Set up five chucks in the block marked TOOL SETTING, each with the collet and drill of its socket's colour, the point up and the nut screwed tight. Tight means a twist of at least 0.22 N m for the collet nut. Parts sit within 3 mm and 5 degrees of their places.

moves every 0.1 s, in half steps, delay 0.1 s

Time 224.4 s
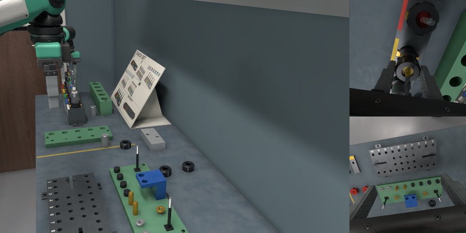C523 R432569416500600499459501591110e386535338 L370616624500600500596500528041e279540629

L496498500500608500500e504502500
L496498500500610500500
L496498500500610500500e504500500
L496498500500610500500
L496498500500610500500
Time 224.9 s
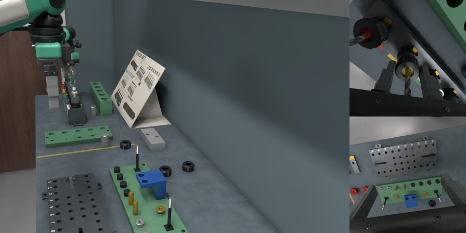C523 R432569416500600499459501591110e386534338 L370616624500600500575500434041e279541629

L496498500500610500500e508496498
L496498500500612500500
L496498500500610500500
L496498500500610500500
L496498500500608500500
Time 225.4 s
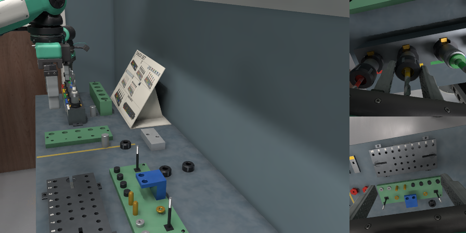C523 R432569416500600499459501591110e386535338 L370616624500600500495500400041e278541629

L496498500500610500500e506500500
L496498500500610500500
L496498500500610502500
L496498500500608502500e506500500
L496498500500610502500
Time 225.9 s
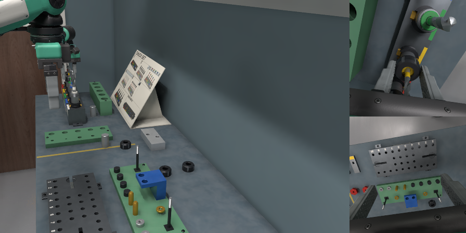C523 R432569416500600499459501591110e386534338 L370616624500600500409500459041e278542629

L496498500500612500500
L496498500500608500500e510496498
L496498500500608502500
L496498500500610502500
L498498500500604502500
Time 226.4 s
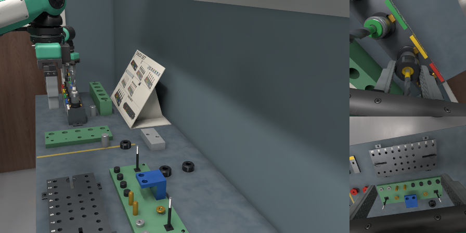C523 R432569416500600499459501591110e386535338 L370616624500600500417500556041e278542629

L498498500500576500500
L498498500502546500500
L498498500502532500500
L496498500500528500500
L496498500500522500500
